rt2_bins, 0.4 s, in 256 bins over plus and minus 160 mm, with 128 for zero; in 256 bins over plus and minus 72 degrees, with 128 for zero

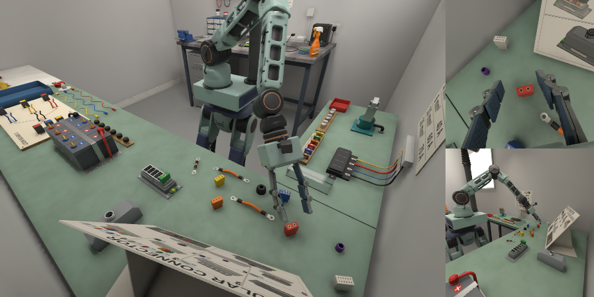R 433 569 951, 37 55 -75, 83 -56 -1, 59. Base. Camera 779 624 1406, -60 -50 -62, -61 79 -4

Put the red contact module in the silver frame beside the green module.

0 128 127 95 128 128 127 145 128 128 128
